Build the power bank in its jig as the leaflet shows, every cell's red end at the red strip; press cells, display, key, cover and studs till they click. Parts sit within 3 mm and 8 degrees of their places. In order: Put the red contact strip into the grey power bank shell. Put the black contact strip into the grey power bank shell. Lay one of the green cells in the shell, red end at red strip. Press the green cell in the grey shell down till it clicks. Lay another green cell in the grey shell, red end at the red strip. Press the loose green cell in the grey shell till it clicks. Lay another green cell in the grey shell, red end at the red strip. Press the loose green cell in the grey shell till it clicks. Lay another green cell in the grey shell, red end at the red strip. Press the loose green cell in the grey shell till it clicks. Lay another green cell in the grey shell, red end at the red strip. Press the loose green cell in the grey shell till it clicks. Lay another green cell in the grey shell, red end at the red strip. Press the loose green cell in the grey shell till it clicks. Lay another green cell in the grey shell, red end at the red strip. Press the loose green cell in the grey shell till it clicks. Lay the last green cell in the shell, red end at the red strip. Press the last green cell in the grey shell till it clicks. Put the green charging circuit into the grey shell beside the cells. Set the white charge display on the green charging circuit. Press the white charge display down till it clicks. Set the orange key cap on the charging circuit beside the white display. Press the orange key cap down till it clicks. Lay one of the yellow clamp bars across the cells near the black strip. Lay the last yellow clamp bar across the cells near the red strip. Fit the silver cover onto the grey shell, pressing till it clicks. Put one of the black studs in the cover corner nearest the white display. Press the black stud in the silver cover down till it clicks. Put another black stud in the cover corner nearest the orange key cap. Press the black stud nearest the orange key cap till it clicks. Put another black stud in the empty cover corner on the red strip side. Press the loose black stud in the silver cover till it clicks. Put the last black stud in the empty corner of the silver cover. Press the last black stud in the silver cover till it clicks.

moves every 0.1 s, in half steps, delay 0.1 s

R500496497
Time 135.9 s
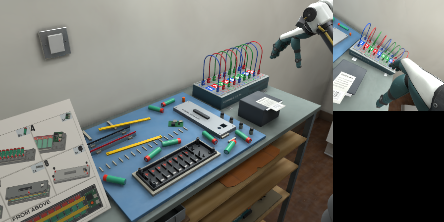C531 R609600502500600500449500586096t515488623i521606624m504606625r487607622l472604602e643594419

R513506490500508500500
R531524480500518500500
R554546466500532500500
R572560456501542501500
R583568450503548500500
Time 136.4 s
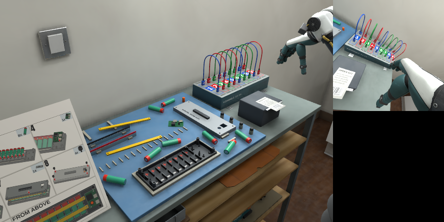C531 R621610496499600500470499595096t515488623i521606624m504606625r487607622l472604602e651602411

R586570450501550499500
R574560458500544500500
R555546467500534500500
R533526479500520500500
R514510489
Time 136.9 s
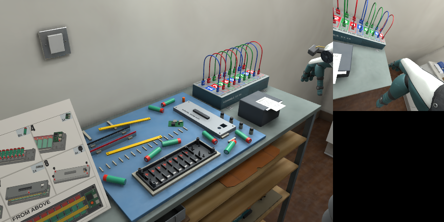C531 R635622488499600501498499600096t515488623i521606624m504606625r487607622l472604602e664610398

hold
hold
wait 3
R497494497
hold
hold
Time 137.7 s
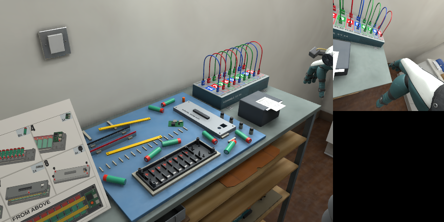C531 R635622488499600501499499600096t515488623i521606624m504606625r487607622l472604602e664611398

hold
B500501501
B502504506
B504509516
B507516528
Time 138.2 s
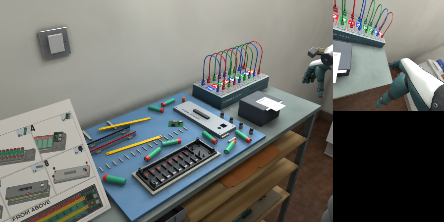C531 R629622488499600501496499600096t515488623i521606624m504606625r487607622l472604602e661611398

R492498497 B509524538
B512530548
B513535556
B515539563
B516543570
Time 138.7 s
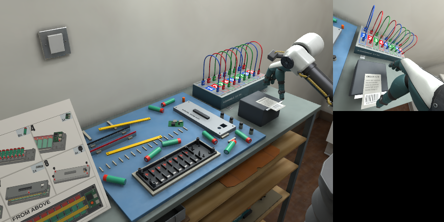C531 R578622481499600501476499597096t515488623i521606624m504606625r487607622l472604602e630611400

B516546574
B517548578
B517549579
B517549580
B517548578
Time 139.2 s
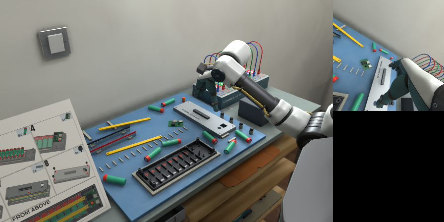C531 R517622458499600500451499587096t515488623i521606624m504606625r487607622l472604602e586611393

B516545573
R504496499500500500500 B515543569
B514538562
B513534556
B511529547
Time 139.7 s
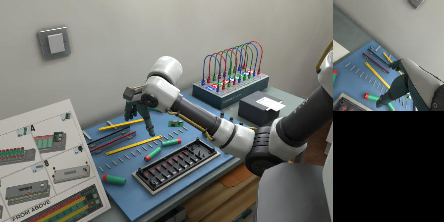C531 R467622422500600500431499572096t515488623i521606624m504606625r487607622l472604602e550611377

B509523537
B507516527
B504509516
hold
hold
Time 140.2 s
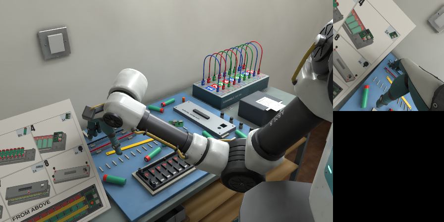C531 R452622407499600500425499566096t515488623i521606624m504606625r487607622l472604602e539611369

hold
hold
hold
hold
hold
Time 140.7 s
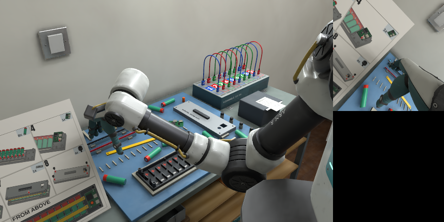C531 R452622407499600500425499566096t515488623i521606624m504606625r487607622l472604602e539611368

hold
hold
E496500
R500496496 E479502
R500496496 E449505
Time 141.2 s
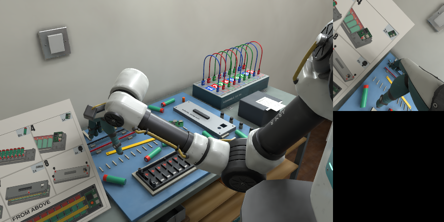C531 R453622407499600500425499566096t515488623i521606624m504606625r487607622l472604602e539611368

E415508
E385511
E368512
E364513
E377512
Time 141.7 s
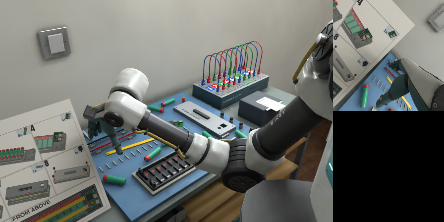C531 R452622407499600500425499566096t515488623i521606624m504606625r487607622l472604602e539611368

E402510
E437506
hold
hold
hold
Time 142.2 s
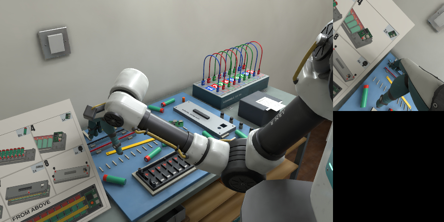C531 R452622407499600500425499566096t515488623i521606624m504606625r487607622l472604602e538611368

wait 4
Ri499500500m500496500
Ri497500500m500476497r500484501l500495502
Ri496500500m501450480r500456492l502471507
Ri496500500m502446456r502439465l506443491
Ri497500500m502468458r503455448l507443463
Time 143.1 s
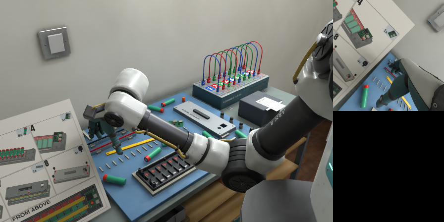C531 R452622407499600500425499566082t515488623i518605624m505564613r487572618l473583609e538611368

Rm501489476l504470455
Rm500498493l500494469
Rm500499495l500500491
Rt500503501i500497501r500500496l501500496
R502498504500502500500t500512501i500488501
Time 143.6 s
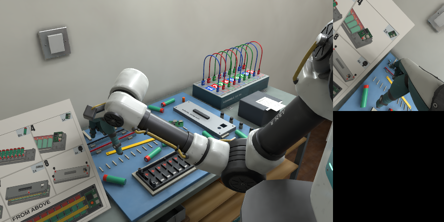C531 R452622407499600500425499566071t515488623i515604624m506544576r490540570l478538562e538611368

R503502512502504501500t500511501i500488501
R504506521502506501500t500512500i500489500
R505508527502508501500t500511500i500490500
R505508529503510502500t500512500i500489500
R505508529503510502500t500513500i500490500
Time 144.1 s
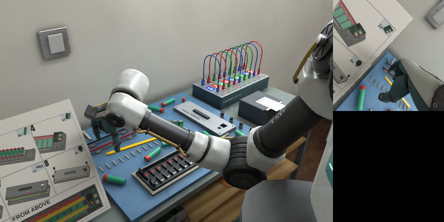C531 R453624412499600501428498569043t515506624i515585626m506543575r490540567l479539560e540610372

R505508529503510502500t500511500i500489500
R505506529503510502500t500510500i500488500
R506508531503510502500t500509500i500487500
R505510529502508501500t500509500i500488500
R504508531502508501500t500510500i500493500
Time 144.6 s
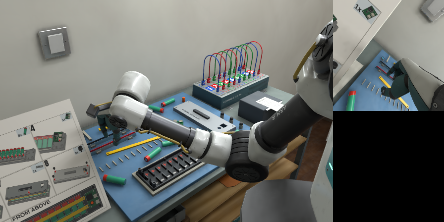C531 R454627420497600503434495575017t515523625i516567626m506543575r490540567l479539560e542609376

R504508531503510502500t500503499i500494498
R506508531503510502500t501518494i503480492m500500498r500501498l500501498
R506508531503510502500t500503500i500498500m500500499r500500499l500500499
R505508529503510502500t501516495i502487495m500500498r500500498l500500499
R505508529503510502500t504529486i506475485m500500497r500500497l500500498
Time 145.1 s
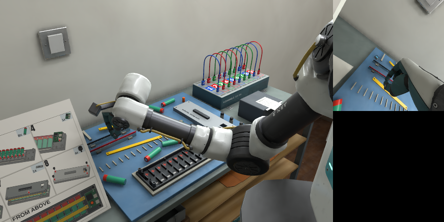C531 R455629428496600505440493580000t516536623i517553623m506543573r490540565l479539559e544607379

R505508529502510501500t499495502i498509503m500500501r500500501l500500501
R505508532502508501500t499492503i498512504
R505506527502508501500
R504504518503506502500t500496501
R501500508
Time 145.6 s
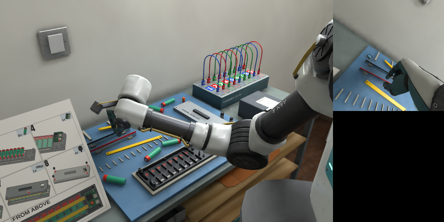C531 R456632436495600507447491584004t515533624i516560626m506544574r490540566l479539560e544606382

R502498501
hold
hold
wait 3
R486504499
R473510502498498499500
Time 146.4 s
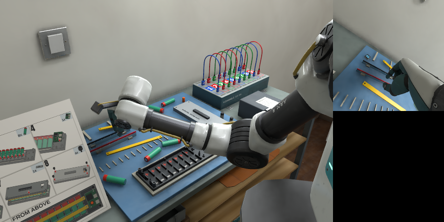C531 R454633437494600508447490584004t515533624i515561626m506544574r490540566l479539560e543606381

R476512501
R490510500
R500514497
R502520497
R502526497
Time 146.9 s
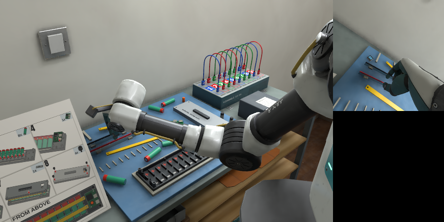C531 R452638437495600507447491584004t515533624i515561626m506544574r490540566l479539560e540606380

R501524498
R501520498
R501512498t500505500i500495500
hold
Rt500505500i501494500
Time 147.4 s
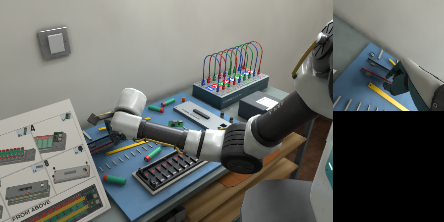C531 R452642438495600507447491584000t515536624i516557626m506544574r490540566l479539560e540607378

Rt500504500i501494499
Rt500504500
R500498497t500504500i500499500
Rt500501499i500497499
Rt500504498i501492497m500500499r500500499l500500499
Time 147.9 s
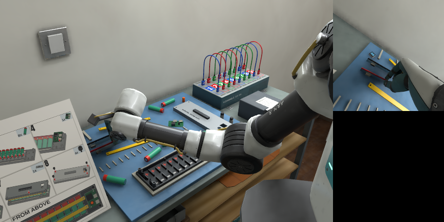C531 R452642438495600507447491584000t515540624i516554626m506543574r490540566l479539560e540607378

Rt501508497i502488496m500500497r500500497l501500497
Rt501510496i502487495
R502490497m500500497r500500497l501501497
R502484497m500500497r500500497
R502474497i502489496m500500497r500500497l500500498
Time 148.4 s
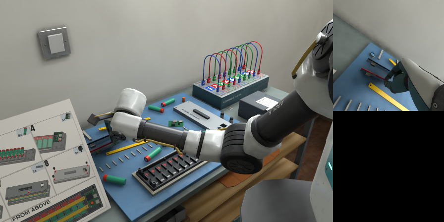C531 R452642438495600507447491584000t515540624i516552625m506544570r490540562l479540556e540607379

R502462497t502510497m500500497r500500497l500500498
R512454491
R532452482m500500497r500501497l500501498
R562458467
R590462451m500500497l500501498
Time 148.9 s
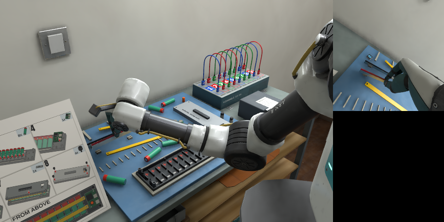C531 R458632435494600507447491584000t515540624i517552626m506544565r491541558l479541553e546607382

R606472441m500501498r499501499
R614482437500500500500
R614496437
R611508437m500501499r500501499l500501499
R597518444
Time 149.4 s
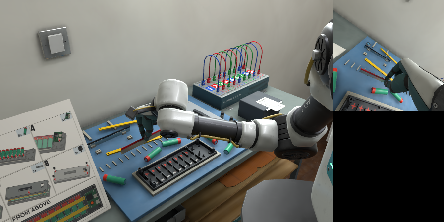C531 R485629421494599508447490584000t515540624i517552626m506545563r490542557l478542551e579603388

R571526459
R540524475
hold
R501502496
hold
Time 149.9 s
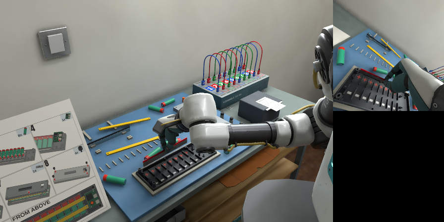C531 R495634415494600507447491584000t515540624i517552626m506546563r490542556l478542551e591598388

hold
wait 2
R497498498
R495500496
hold
hold
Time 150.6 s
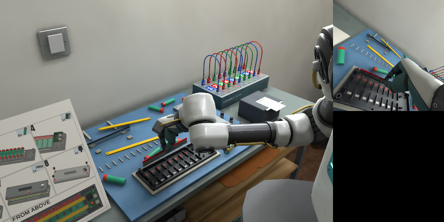C531 R495634415494600507447491584000t515540624i517552626m506546563r490542556l478542551e591599388

R498498499
hold
hold
hold
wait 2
R500508500501504498500
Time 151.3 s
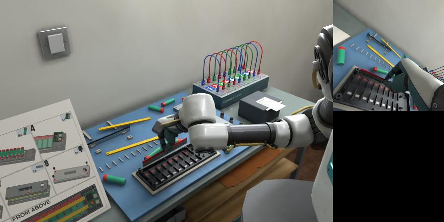C531 R495634415494600507447491584000t515540624i517552626m506546563r490542556l478542551e591599388

R502518501500506500500
R500524500500506500500
R498520499
R497514498
R497508498
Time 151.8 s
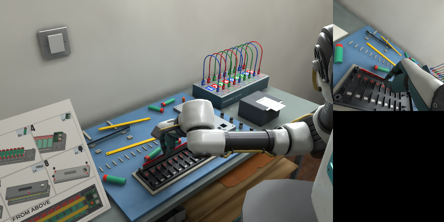C531 R495639416495600508450491586000t515540624i517552626m506546563r490542556l478542551e590603383

R495502496
R494500495
R497500498
hold
R499496502
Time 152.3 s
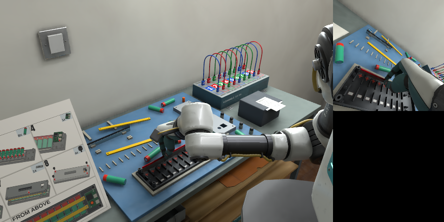C531 R495640415495600508450491586000t515540624i517552626m506546563r490542556l478542551e589604382

R495496503
R495496503
R493496502
R496498499
R498500499
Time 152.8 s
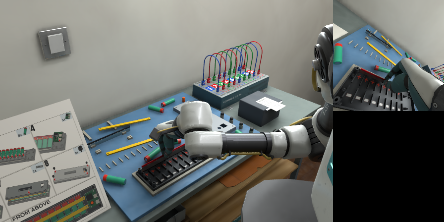C531 R494639416495600508450491586000t515540624i517552626m506546563r490542556l478542551e589603382

R500504497
R501506496
hold
hold
hold
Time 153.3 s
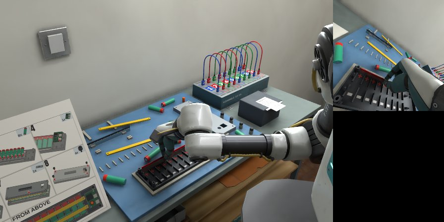C531 R494641416495600508450491586000t515541624i517552626m506546563r490542556l478542551e589604381

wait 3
Rt501505498i501494498
Rt500499500i500499500
Rt500498500i500502500
Rt500496500i499504500
Rt500494500i499508499m500500502r500499502l500499501
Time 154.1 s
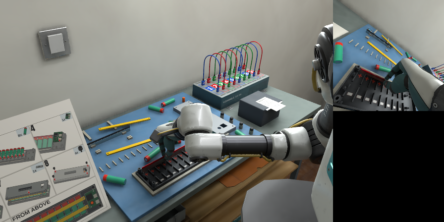C531 R494641416495600508450491586000t515537624i516555626m506546563r490542556l478542551e589604381

Rm500498506r500497503l501497503
Rt500497500i499504500m500499504r500499506l500499504
Rm500499506r500500504l500499503
Rm500501504r500499503l501499505
Rr500500502l501499504
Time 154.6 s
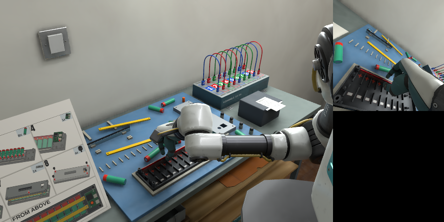C531 R494641416495600508450491586004t515533624i515561626m506544570r490540562l478539556e589604381

Rm500500502r500500502l501500504
Rm500500502r500500502l500500502
Rr500500502
Rm500500501
R497488498m500499501r500501501
R497478498
R497466498
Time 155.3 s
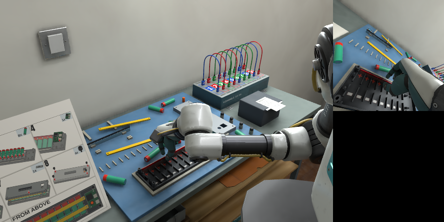C531 R494640416495600508450491586004t515533624i515561625m506544574r490540566l479539560e589603382

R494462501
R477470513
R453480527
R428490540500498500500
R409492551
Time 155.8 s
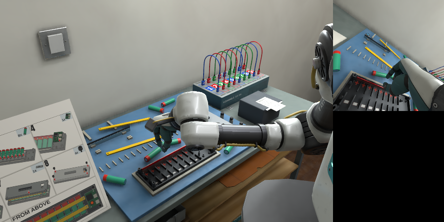C531 R489633420495600508450491586004t515533624i515561625m506544574r490540566l479539560e580604386

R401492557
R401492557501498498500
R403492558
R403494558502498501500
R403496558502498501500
